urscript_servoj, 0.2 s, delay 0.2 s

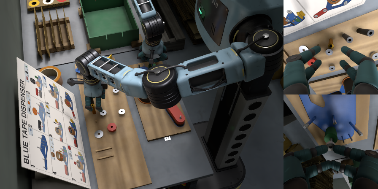R joints 75 45 -116 134 -118 85 -65, 246 -174 83, -8 -22 -97, 94 -34 0, 8, tips 19 -12 109, 19 12 109, -19 6 108, -19 -6 109. L joints 76 3 -102 60 -96 72 -51, 511 -11 83, 0 0 -100, -34 -94 0, 44, tips 19 30 131, 19 -30 131, -19 -30 131, -19 29 131. Torso joints 832. Base. Camera 525 728 1063, -15 -59 -79, -97 26 -1
servoj([1.3095, 0.7791, -2.0244, 2.3363, -2.0634, 1.4878, -1.1257]) # right
rq_move(237) # right
set_thumb([0.019, -0.012, 0.109]) # right
set_index([0.019, 0.012, 0.109]) # right
set_middle([-0.019, 0.006, 0.108]) # right
set_ring([-0.019, -0.006, 0.109]) # right
servoj([1.3350, 0.0548, -1.7848, 1.0464, -1.6684, 1.2529, -0.8865]) # left
rq_move(155) # left
set_thumb([0.019, 0.030, 0.131]) # left
set_index([0.019, -0.030, 0.131]) # left
set_middle([-0.019, -0.030, 0.131]) # left
set_ring([-0.019, 0.029, 0.131]) # left
set_torso([0.832])
set_base([0.000, 0.000, 0.0000])

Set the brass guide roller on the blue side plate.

servoj([1.3037, 0.7785, -2.0297, 2.3242, -2.0719, 1.4793, -1.1322]) # right
rq_move(255) # right
set_thumb([0.019, -0.008, 0.107]) # right
set_index([0.019, 0.005, 0.104]) # right
set_middle([-0.019, 0.000, 0.104]) # right
set_ring([-0.019, 0.000, 0.104]) # right
servoj([1.3272, 0.0472, -1.7873, 1.0311, -1.6703, 1.2471, -0.8925]) # left
rq_move(187) # left
set_thumb([0.019, 0.023, 0.132]) # left
set_index([0.019, -0.022, 0.131]) # left
set_middle([-0.019, -0.022, 0.131]) # left
set_ring([-0.019, 0.023, 0.131]) # left
set_base([0.000, 0.000, -0.0001])
